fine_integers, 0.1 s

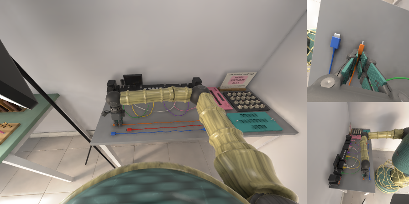R 557 217 25, -1 12 -99, 100 1 -1, 11. Base. Camera 132 -4 645, 71 -3 -71, -5 -100 0
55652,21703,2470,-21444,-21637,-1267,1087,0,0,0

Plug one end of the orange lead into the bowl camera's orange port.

56468,22180,5539,-21543,-21544,-1303,24,18,0,4
